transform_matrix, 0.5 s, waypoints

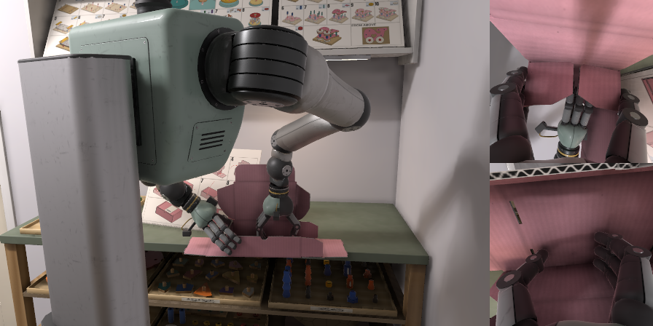R 523 59 22, 7 9 -99, -57 82 3, 70, tips 0 -45 145, 23 41 147, 0 43 146, -23 42 146. L 422 153 41, 46 -62 -64, 80 60 0, 126, tips 0 80 142, 23 -70 148, 0 -71 147, -23 -71 147. Base. Camera -431 -592 508, 76 62 -21, 63 -78 -2
right matrix: -0.820 -0.568 0.074 0.523 -0.562 0.823 0.087 0.059 -0.110 0.030 -0.993 0.022; gripper: 0.070; thumb: 0.000 -0.045 0.145; index: 0.023 0.041 0.147; middle: 0.000 0.043 0.146; ring: -0.023 0.042 0.146
left matrix: -0.383 0.802 0.459 0.422 0.513 0.598 -0.616 0.153 -0.768 0.000 -0.640 0.041; gripper: 0.126; thumb: 0.000 0.080 0.142; index: 0.023 -0.070 0.148; middle: 0.000 -0.071 0.147; ring: -0.023 -0.071 0.147
base: 0.000 0.000 0.000

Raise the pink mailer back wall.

right matrix: -0.820 -0.566 0.090 0.523 -0.560 0.824 0.080 0.058 -0.120 0.015 -0.993 0.013; thumb: 0.000 -0.044 0.145; index: 0.023 0.050 0.148; ring: -0.023 0.043 0.146
left matrix: -0.361 0.828 0.429 0.429 0.529 0.561 -0.637 0.147 -0.768 -0.003 -0.641 0.040; thumb: 0.000 0.081 0.142; index: 0.023 -0.071 0.148; middle: 0.000 -0.074 0.147; ring: -0.023 -0.071 0.148
